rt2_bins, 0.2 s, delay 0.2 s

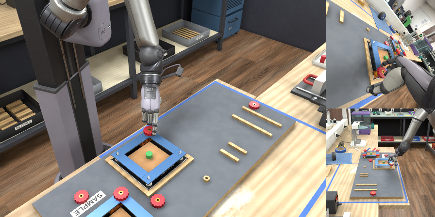R 422 -275 61, 0 0 -100, 29 -96 0, 42, tips 13 4 105, 15 79 105, 6 37 62, -8 34 55. Camera 690 -921 660, -28 74 -61, 94 35 0

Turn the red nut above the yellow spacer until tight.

0 152 128 129 128 128 128 133 128 128 128 128 127 128 128 128 128 128 128 128
